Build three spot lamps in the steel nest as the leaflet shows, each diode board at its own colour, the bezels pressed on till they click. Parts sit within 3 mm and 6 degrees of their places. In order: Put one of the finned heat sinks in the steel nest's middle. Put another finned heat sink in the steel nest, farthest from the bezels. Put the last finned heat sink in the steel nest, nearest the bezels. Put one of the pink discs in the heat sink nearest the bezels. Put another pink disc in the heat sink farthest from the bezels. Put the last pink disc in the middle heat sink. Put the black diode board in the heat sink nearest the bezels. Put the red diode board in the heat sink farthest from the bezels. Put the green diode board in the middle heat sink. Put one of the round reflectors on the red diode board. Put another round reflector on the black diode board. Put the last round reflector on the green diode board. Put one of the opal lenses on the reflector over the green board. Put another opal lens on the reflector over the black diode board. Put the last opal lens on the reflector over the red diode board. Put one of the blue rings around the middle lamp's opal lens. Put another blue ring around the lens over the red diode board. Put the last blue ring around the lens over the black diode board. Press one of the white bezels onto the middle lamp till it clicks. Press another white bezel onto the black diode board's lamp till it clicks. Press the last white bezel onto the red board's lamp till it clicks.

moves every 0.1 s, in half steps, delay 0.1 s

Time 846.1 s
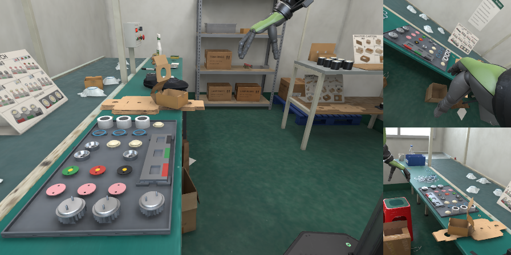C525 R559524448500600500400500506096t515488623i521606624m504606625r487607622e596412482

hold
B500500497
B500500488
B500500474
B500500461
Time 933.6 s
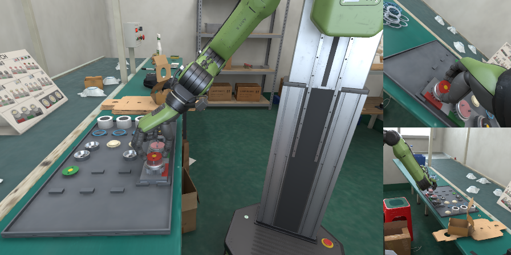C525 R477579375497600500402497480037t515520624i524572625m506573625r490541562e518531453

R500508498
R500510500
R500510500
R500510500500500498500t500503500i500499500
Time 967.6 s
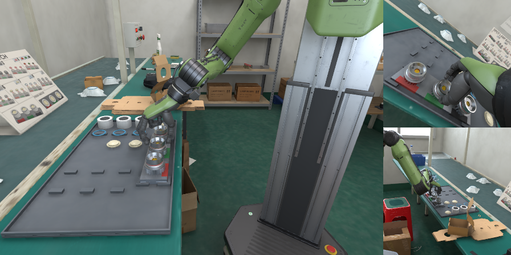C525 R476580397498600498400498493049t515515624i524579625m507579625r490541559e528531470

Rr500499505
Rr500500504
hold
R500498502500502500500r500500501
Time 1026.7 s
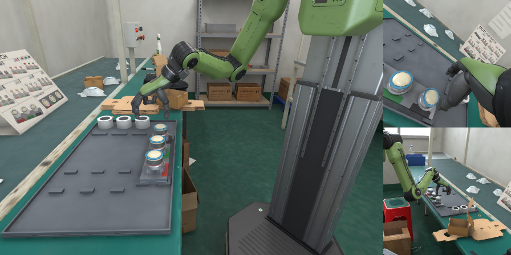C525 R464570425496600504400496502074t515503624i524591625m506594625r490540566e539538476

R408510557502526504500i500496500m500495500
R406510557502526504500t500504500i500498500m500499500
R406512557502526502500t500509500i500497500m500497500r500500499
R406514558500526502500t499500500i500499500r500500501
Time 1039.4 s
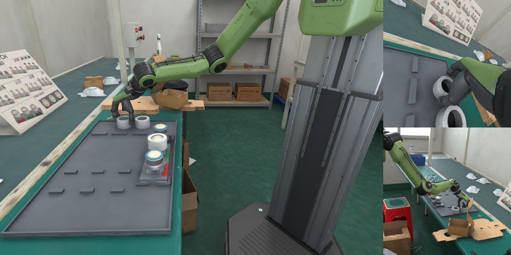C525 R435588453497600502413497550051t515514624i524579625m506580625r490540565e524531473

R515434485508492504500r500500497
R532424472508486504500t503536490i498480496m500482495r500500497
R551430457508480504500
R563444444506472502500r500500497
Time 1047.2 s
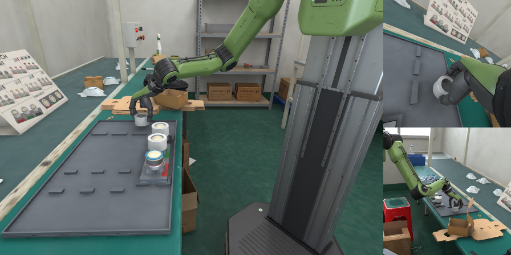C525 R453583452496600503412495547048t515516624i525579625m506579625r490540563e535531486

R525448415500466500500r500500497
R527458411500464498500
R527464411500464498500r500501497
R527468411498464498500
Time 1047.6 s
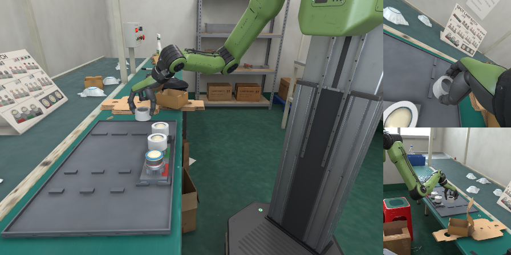C525 R459571433495600503403495522048t515515624i525579625m506579625r490540559e537535479

R525474409498464498500
R525478409498464498500r500501499
R527480409498464498500
R527482409498464498500
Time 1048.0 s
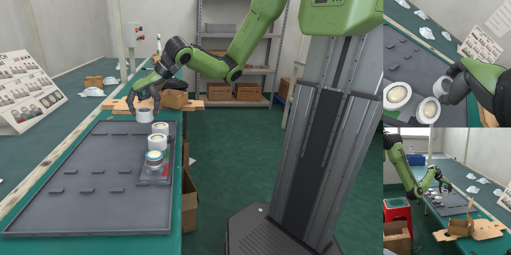C525 R464565415496600501400496495048t515515624i525579625m506579625r490542557e539541466

R527486409498464498500t504537489r500501499
R527488409498464500500
R527492409498464500500
R527498411500464500500
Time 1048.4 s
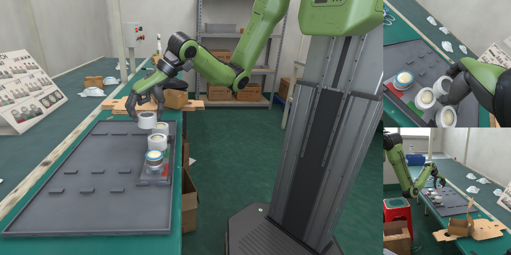C525 R470562396496600499405496469048t515515624i525579625m506579625r490543556e543545449

R527510411500464500500
R527522413500466500500
R520536435500476500500
R512542461500486500500
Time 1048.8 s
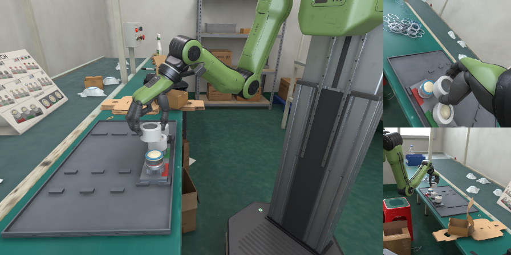C525 R475565378497600499416497447048t515515624i525579625m506579625r490543556e548546436

R507530482500494500500
hold
hold
hold
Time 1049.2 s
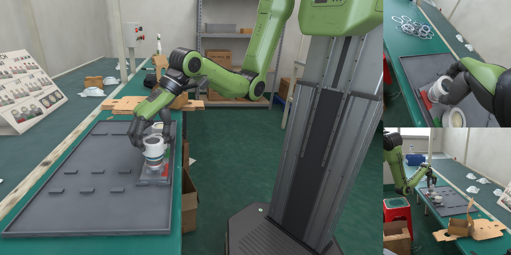C525 R476570375497600499418497443048t515515624i525579625m506579625r490543556e550547434

R502500498498502500500
R502502500498502498500
R502506500
R500508500
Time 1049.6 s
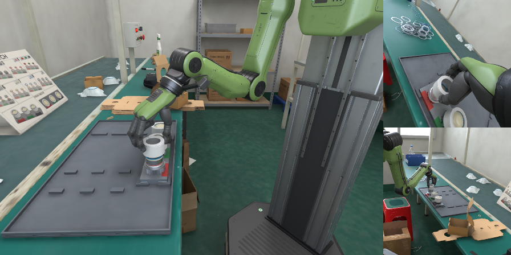C525 R477570375498600498417497444048t515515624i525579625m506579625r490543556e550547435

R500514502
R500518502
R500518502
R500518500
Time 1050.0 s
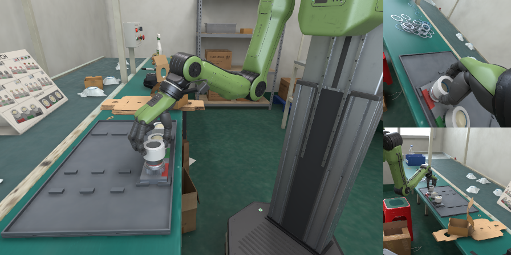C525 R477574375498600498417497444048t515515624i525579625m506579625r490543556e551547435

R500518500
R500520500
R500520500
R500518500
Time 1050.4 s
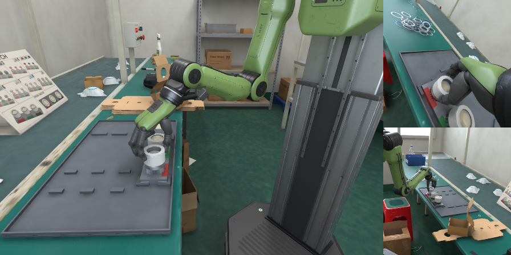C525 R477578375498600498417497444048t515515624i525579625m506579625r490543556e552547436

R500518500
R500518500
R502524500
R500530500
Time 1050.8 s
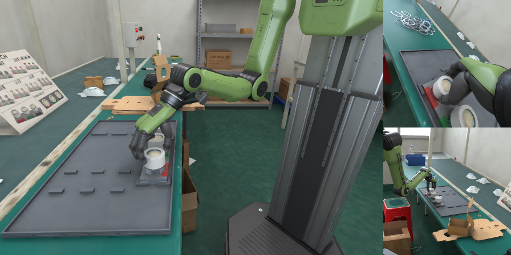C525 R477579375497600497417496444048t515515624i524578625m506579625r490543556e552547436

R500530500
hold
hold
R502516502t504546484i497477495m499478493
R502506502t503537490i498482497m500483496
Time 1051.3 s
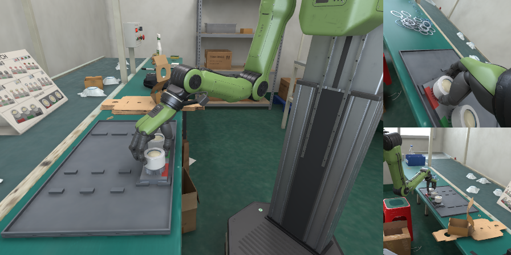C525 R477580374497600497417496444048t515515624i524578625m506578625r490543556e552547436

R500506500t501513498i499494499m500494499
R502506502t500499500i500501500m501500500
R502506502t500498500i500502500m500502500
Rt500497500i500503500m500503500
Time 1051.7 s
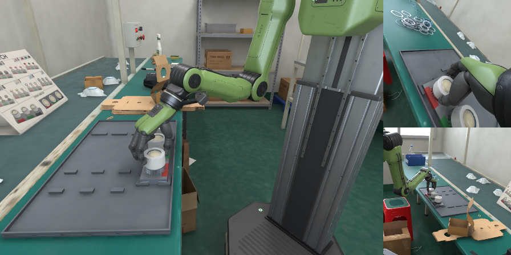C525 R477580374498600497417497444052t515512624i524580625m506580625r490543556e552547436

Rt500496500i500504500m500504500
Rt500492500i500509500m500509500r500498504
Rt500495500i500506500m500506500r500497506
Ri499502500m500503500r500497507
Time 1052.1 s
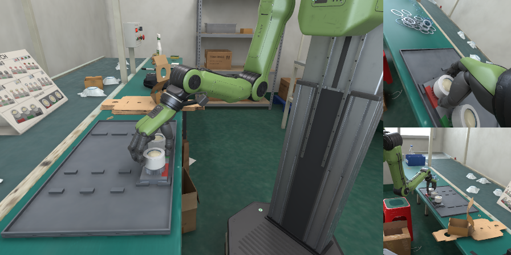C525 R477580375498600498417497444067t515506624i524588625m506588625r490541559e552547436

Rt500501500r500499506
hold
hold
R500472500r500501501
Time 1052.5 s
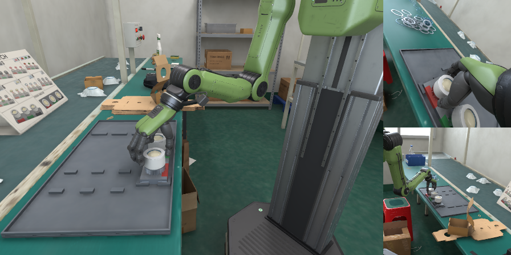C525 R477580375498600498417497444065t515507624i523587625m506587625r490540565e552547436

R500442500
R498414500
R500404498
R500410498
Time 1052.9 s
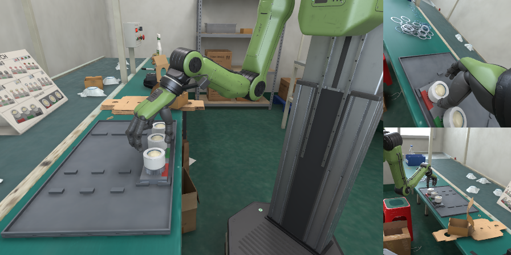C525 R477564375498600498417497444065t515507624i523587625m506587625r490541566e548546433

R500426498502500500500
R500458500
hold
hold
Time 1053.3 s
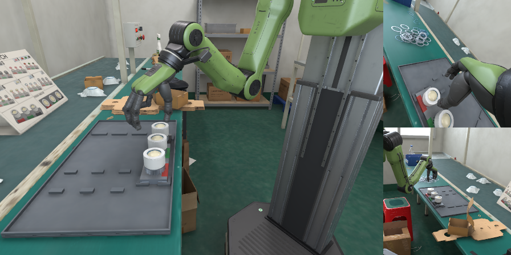C525 R477554375498600498418497444065t515507624i523587625m506587625r490541566e544545431

R500500500500500500500
hold
hold
hold
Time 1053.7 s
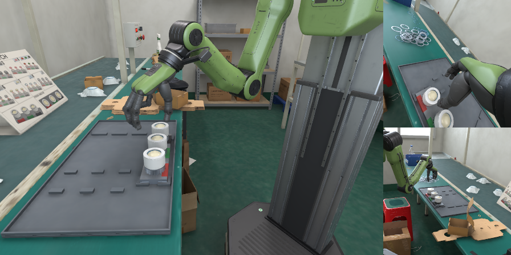C525 R477554375498600498418497444065t515507624i523587625m506587625r490541566e544545431

hold
hold
hold
hold
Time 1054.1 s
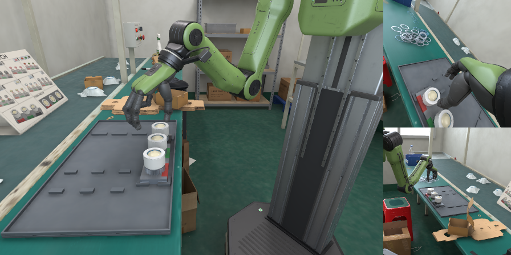C525 R477554375498600498417497444065t515507624i523587625m506587625r490541566e544545431

done
